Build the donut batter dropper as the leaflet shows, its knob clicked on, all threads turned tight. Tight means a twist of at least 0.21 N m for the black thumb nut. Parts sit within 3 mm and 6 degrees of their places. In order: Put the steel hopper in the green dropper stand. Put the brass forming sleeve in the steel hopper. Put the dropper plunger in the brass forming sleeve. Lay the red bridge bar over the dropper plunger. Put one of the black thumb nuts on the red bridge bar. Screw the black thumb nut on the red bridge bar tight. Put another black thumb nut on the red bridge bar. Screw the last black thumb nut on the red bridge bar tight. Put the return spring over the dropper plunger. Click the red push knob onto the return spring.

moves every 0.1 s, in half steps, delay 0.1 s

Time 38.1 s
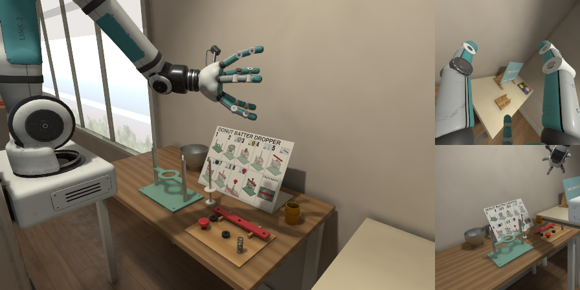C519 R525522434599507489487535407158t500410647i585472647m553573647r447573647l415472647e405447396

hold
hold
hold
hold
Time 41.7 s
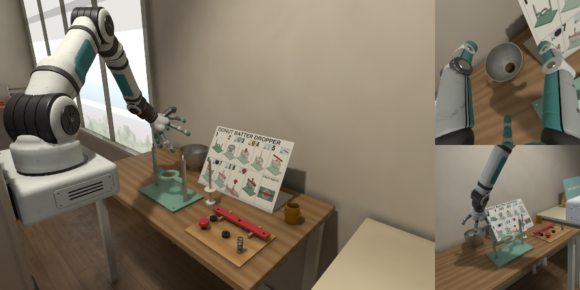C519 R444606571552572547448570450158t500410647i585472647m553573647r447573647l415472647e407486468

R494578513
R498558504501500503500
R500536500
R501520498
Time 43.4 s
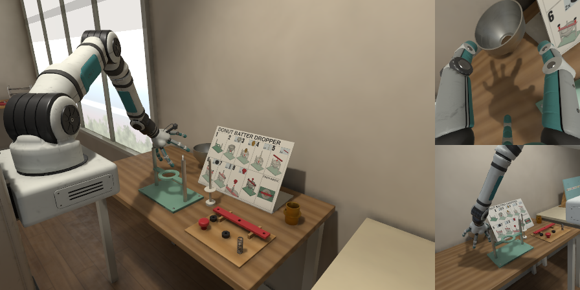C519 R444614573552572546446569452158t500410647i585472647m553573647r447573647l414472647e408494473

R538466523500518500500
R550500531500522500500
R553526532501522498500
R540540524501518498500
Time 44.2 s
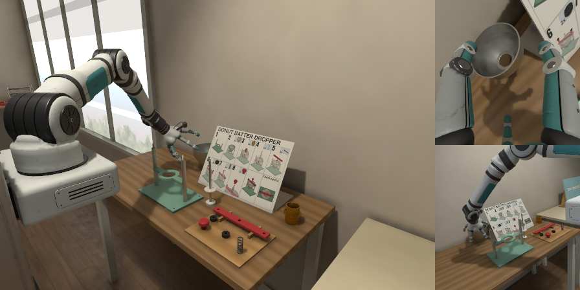C519 R458619581561572532436569466158t500410647i585472647m553573647r447573647l414472647e412512480

R502500496500500500500
R500498496
hold
R501500498
R510512503
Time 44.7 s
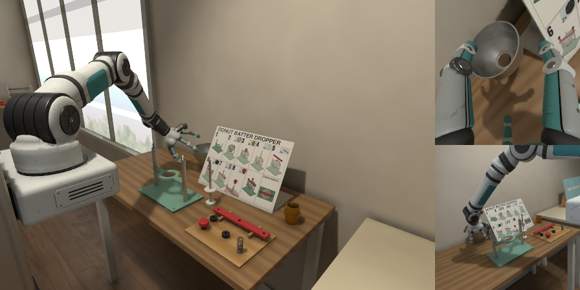C519 R458620581561572532436569466158t500410647i585472647m553573647r447573647l414472647e412512480

R520528510
R523536511
R523538511
R522534510
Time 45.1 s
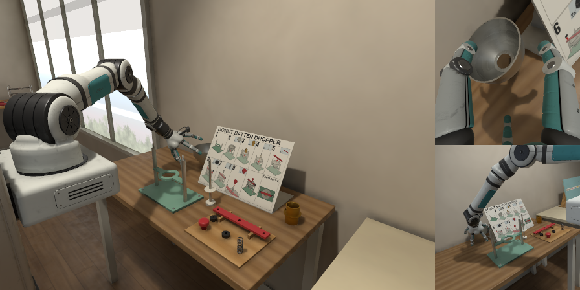C519 R463628584561572532436569466158t500410647i585472647m553573647r447573647l414472647e414522482

R521530508
R519524507
R515520505
hold
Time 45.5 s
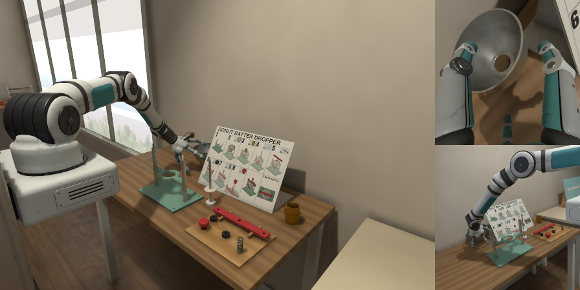C519 R467634586561572532436569466158t500410647i585472647m553573647r447573647l414472647e416531483

R501500498
hold
hold
Rt500504500m499498499r501498499
Rt500513503m491488504r509488504
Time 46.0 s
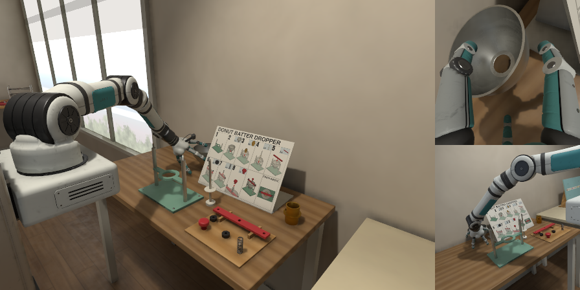C519 R467634586561572532436569466158t500411647i585472647m552572647r448572647l414472647e417531483

Rt500536508m487482506r513482506
Rt500536506m487482505r513482505
Rt500536502m487482503r513482503
Rt500535497m487483502r513483502
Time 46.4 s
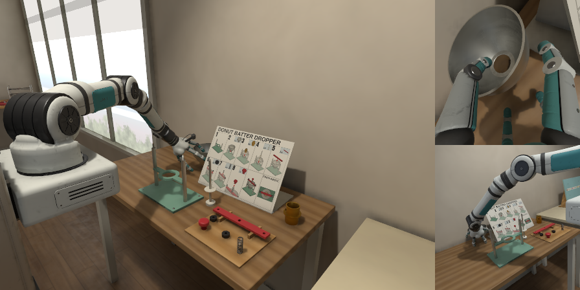C519 R467634586561572532436569466103t500451654i585472647m538552652r462552652l414472647e417531483

Rt500531495m489485501r511485501
Rt500526494m490486500r510486500
Rt500523493m490486499r510486499
Rt500515495m490486499r510486499
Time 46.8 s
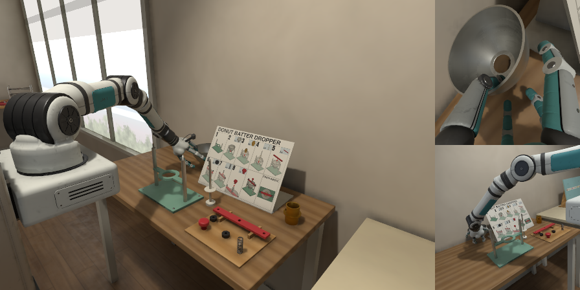C519 R467634586561572532436569466044t500490647i585472647m523532653r477532653l414472647e417531483

Rt500517493m491487498r509487498
Rt500516492m491487497r509487497
Rt500515492m491487496r510487496
Rt500506496m491488496r509488496
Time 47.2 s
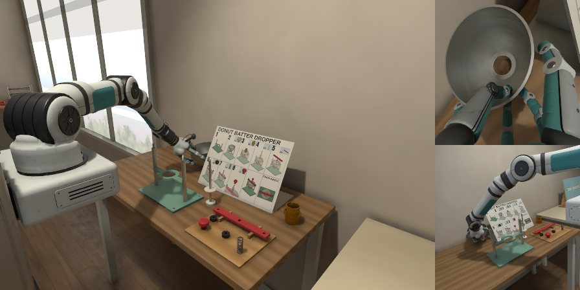C519 R467635586561572532436569466020t500505640i585472647m514520651r486520651l414472647e417531483

Rt500495502m491488496r509488496
Rt500485505m491487495r508487495
Rt500480507
Rt500479506m498493497r501493497
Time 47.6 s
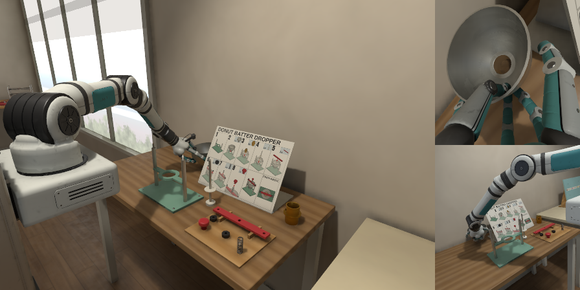C519 R467634586561572532436569466006t500490646i585472647m507509647r493509647l414472647e417531483

Rt500488504m496496497r504495497
Rt500498502r504497498
R500494496
R500478496502502501500
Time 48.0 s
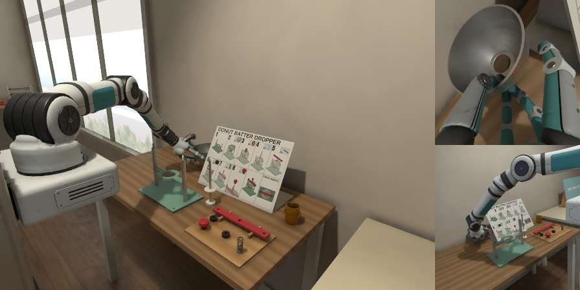C519 R467634586561572532436569466009t500480650i585472647m507506646r494505646l414472647e417531483

R501464498t500501500
R501460498t500499500
R499466497
R499476497501500498500t500503499
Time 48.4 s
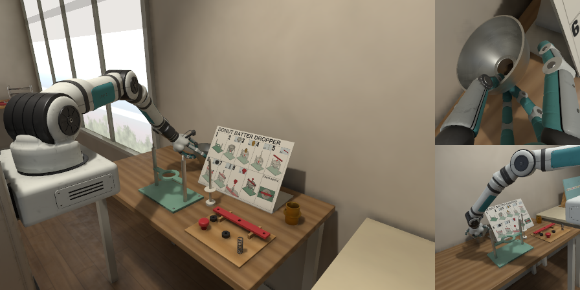C519 R467628586561573532435569467014t500476652i585472647m506509647r494508647l414472647e417525482

R500486496m497496498r502495497
hold
Rm498495498
R498492499502500496500r502494497
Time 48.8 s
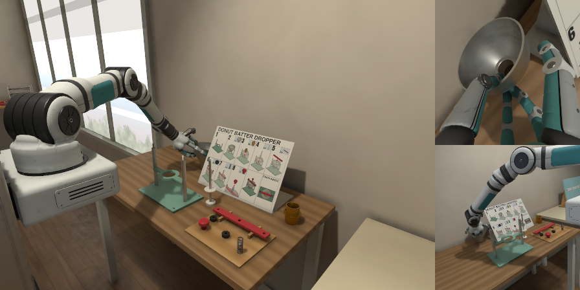C519 R468627586561573532435569467014t500476652i585472647m506509647r493509647l414472647e417524482

R497482501
R496470500
R493456501501498498500
R488444503502496496500
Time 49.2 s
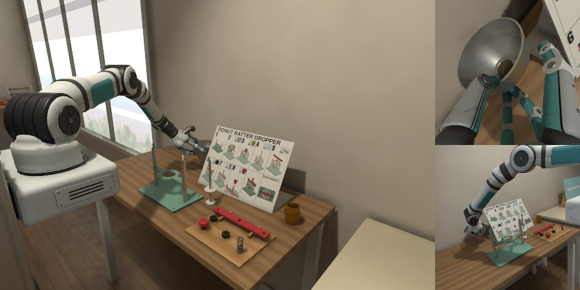C519 R466621587561572533436569466014t500476652i585472647m506509647r493508647l414472647e416521481

R480428504502496496500
R472416498504496497500
R467420475504496495500
R465432448503496495500
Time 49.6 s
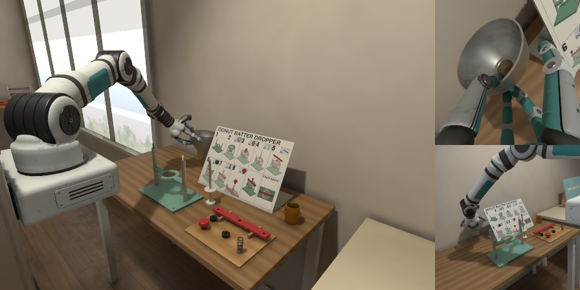C519 R461606586561571536438571465014t500476652i585472647m506509647r493508647l414472647e413506478

R461444428503496495500
R461452419503496495500
R461460415503496495500
R463462411503496495500
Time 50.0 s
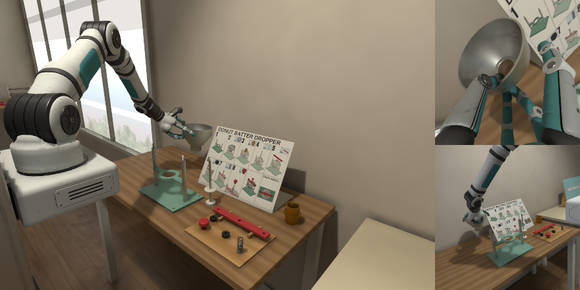C519 R452595567562568540442573464014t500476652i585472647m506509647r493508647l414472647e409486468

R464466409503496495500
R465468408503496495500
R465472408503498495500
R465474406503498493500
